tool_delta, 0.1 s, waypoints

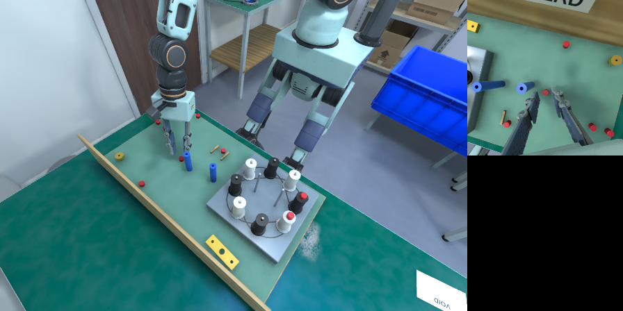R -137 523 407, -3 98 -20, -99 0 16, 31. Base. Camera 589, 5 80 60, 100 -6 0

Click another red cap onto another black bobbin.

R499500503499500501500 B500499500
